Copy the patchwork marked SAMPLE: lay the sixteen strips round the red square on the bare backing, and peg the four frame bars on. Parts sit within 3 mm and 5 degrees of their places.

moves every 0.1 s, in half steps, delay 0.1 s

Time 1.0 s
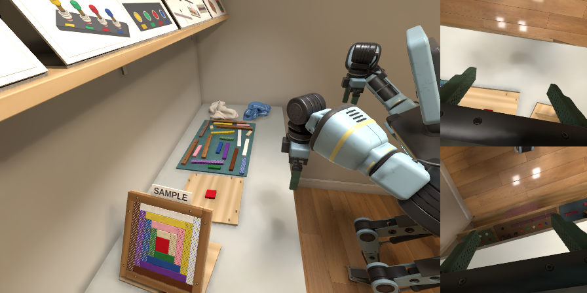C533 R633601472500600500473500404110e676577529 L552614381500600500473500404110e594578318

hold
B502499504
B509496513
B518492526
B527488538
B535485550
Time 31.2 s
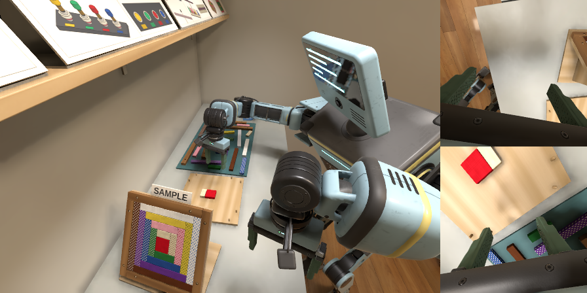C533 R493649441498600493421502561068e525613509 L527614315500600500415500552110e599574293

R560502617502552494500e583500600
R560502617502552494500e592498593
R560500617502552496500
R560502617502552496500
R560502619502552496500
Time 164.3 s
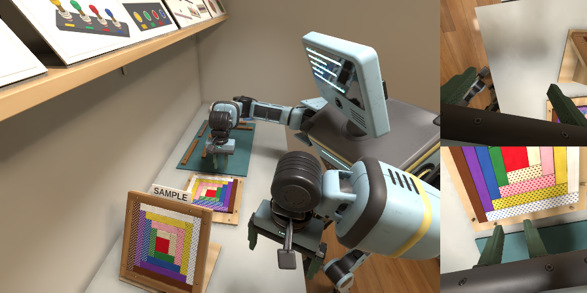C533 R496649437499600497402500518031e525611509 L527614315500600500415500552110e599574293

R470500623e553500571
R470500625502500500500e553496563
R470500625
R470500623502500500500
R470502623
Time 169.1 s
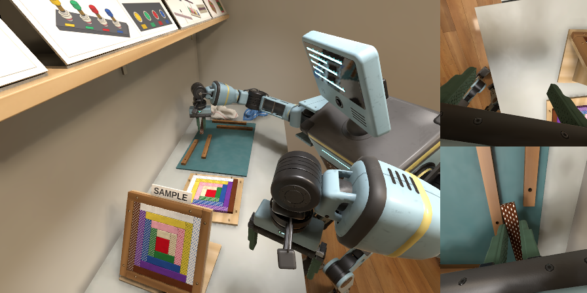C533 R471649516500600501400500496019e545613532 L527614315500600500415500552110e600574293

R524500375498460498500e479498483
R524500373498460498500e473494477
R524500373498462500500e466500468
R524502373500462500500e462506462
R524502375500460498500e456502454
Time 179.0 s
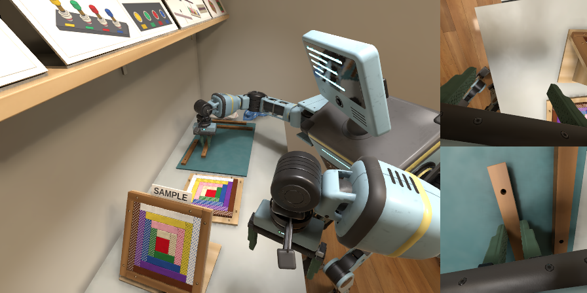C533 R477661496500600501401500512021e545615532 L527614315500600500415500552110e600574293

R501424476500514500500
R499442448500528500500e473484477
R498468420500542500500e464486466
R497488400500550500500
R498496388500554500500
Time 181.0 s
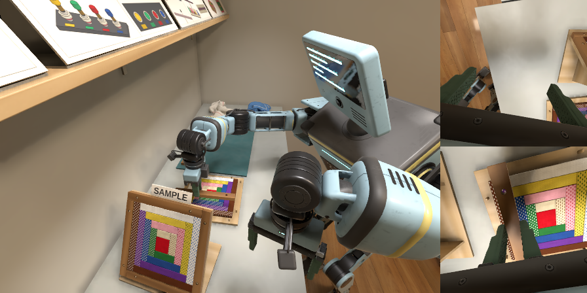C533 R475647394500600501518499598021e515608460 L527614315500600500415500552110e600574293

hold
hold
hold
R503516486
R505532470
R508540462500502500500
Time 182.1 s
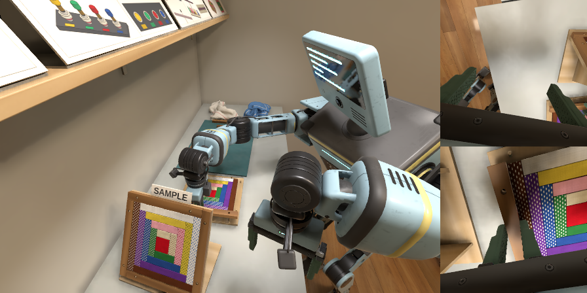C533 R477657384500600500519500598021e516612450 L527614315500600500415500552110e600574293

R500504500
R500502500
R500502500
hold
hold
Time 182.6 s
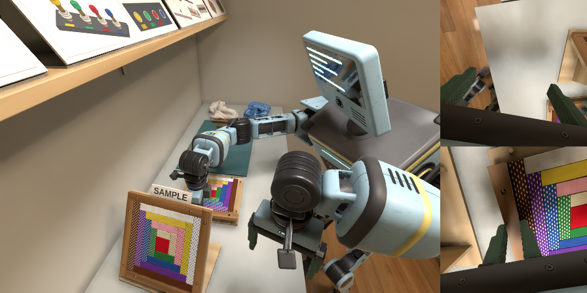C533 R477659384500600500519500598021e516613450 L527614315500600500415500552110e600574293

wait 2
R500500502
R500502502500498500500
R500506500
R500508500
R500508500
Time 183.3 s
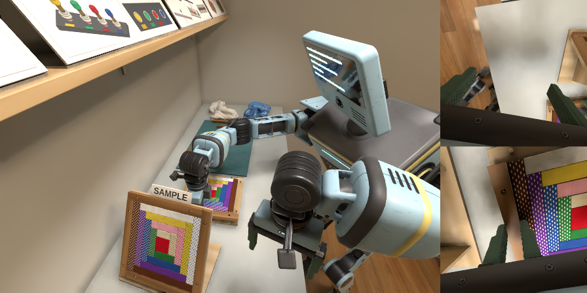C533 R477660384500600500518500598021e516613450 L527614315500600500415500552110e600574293

R500506500
hold
R500504498
hold
R500502500
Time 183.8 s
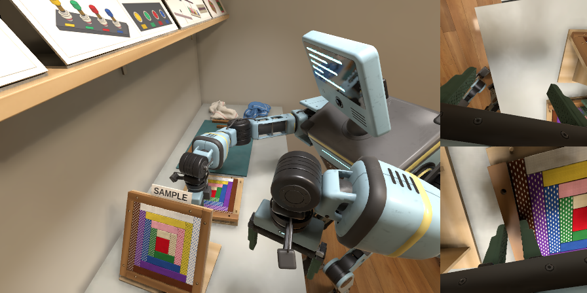C533 R477661384500600500518500598021e516614450 L527614315500600500415500552110e600574293

hold
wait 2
R500502500500502500500
R500506500
R500508500500502502500
hold
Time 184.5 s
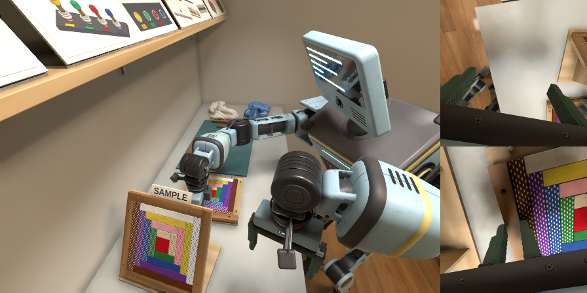C533 R477662384499600500519500598021e516615450 L527614315500600500415500552110e600574293

R500502500500500502500
hold
hold
hold
R500500500500500500510
R500500500500500500506
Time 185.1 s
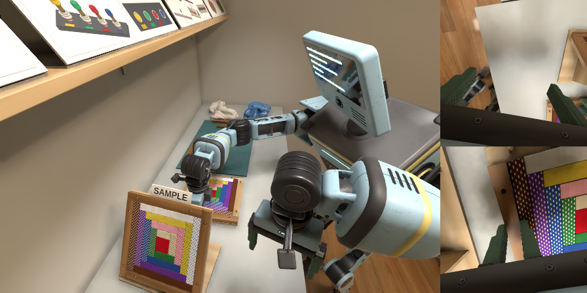C533 R477662384498600500519500598021e516615451 L527614315500600500415500552110e600574293

hold
hold
hold
hold
R500482500
R500464504
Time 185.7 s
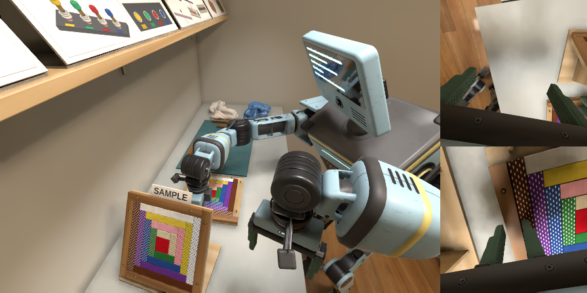C533 R477662384498600500519500598027e516615451 L527614315500600500415500552110e600574293

R497448516500492500500
R492444536502482500506
R485456567502466500500
R479476597500454500500
R472490615500450498500
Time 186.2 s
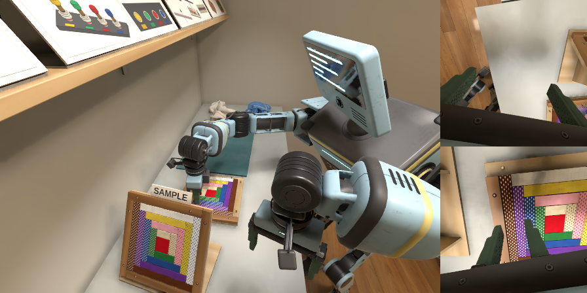C533 R475650394498600501500499600033e515609457 L527614315500600500415500552110e600574293

R472498621500448498500
R472502623502446498500
R472500623502446500500
R472500621500448500500
R472500623500448498500
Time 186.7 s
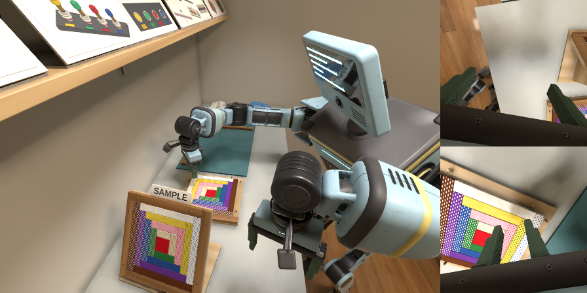C533 R467649427498600501453499588033e516610483 L527614315500600500415500552110e600574293

R472500623500446498500
R472502621500446500500e523492565
R472504621502446500500
R474506621502446500500
R474510617500448500500
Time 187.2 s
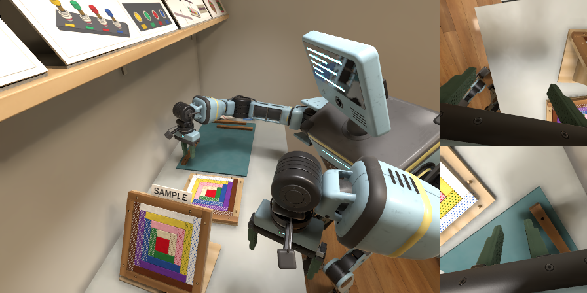C533 R459650460499600501416499555033e522610502 L527614315500600500415500552110e600574293

R477512607500450500500
R482508577500462500500
R488506547502474500500
R493502522502486500500
R498500506
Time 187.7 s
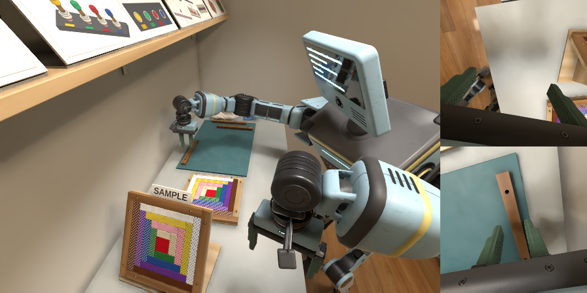C533 R455652482499600501402499522033e526610510 L527614315500600500415500552110e600574293

hold
hold
R502514502
R502530504
R502538506
R502536504
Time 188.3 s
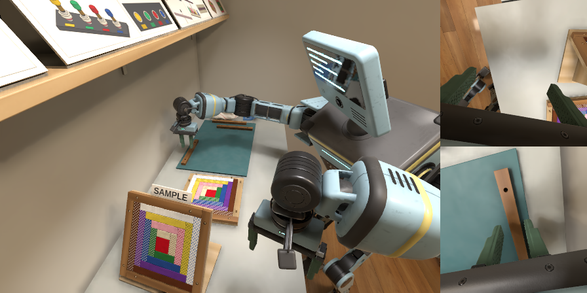C533 R455655483499600501402499522033e526612510 L527614315500600500415500552110e600574293

R502532504
R502528504
R502520502
R500514500
hold
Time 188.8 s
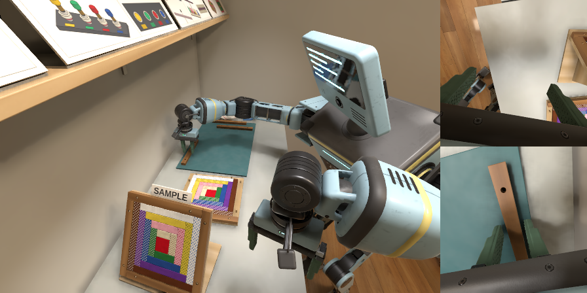C533 R455663484499600501402499522033e527615512 L527614315500600500415500552110e600574293

R500504500
hold
hold
hold
R500500498500500500484
hold
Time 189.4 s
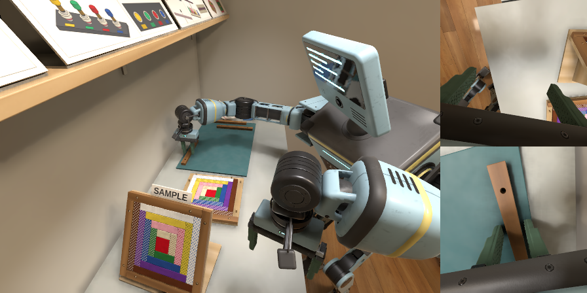C533 R455664484499600501402499522033e527615512 L527614315500600500415500552110e600574293

R500500500
hold
hold
R500500500500500500494
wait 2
R500478500
R500452498
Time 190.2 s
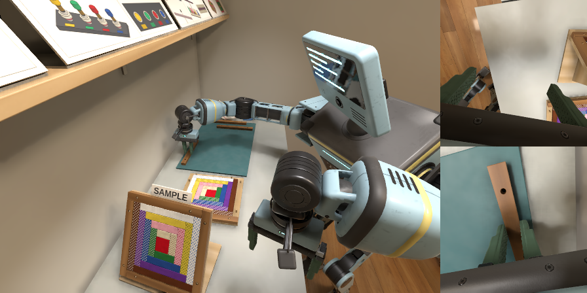C533 R455664484500600501402499522021e527615512 L527614315500600500415500552110e600574293

R504430490
R513424479
R528442453
R544468426
R553486406500498498500e494494492
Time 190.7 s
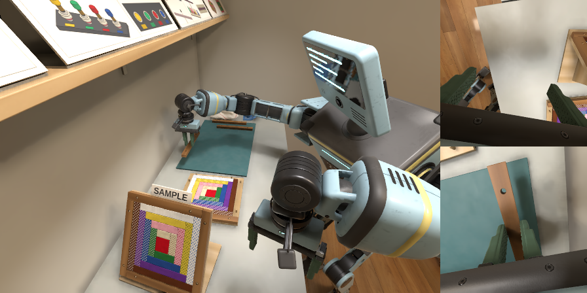C533 R461647474499600501402499522021e527610511 L527614315500600500415500552110e600574293

R559496397e493494488
R561500393
R561500391
R561500393
R561502393500498500500
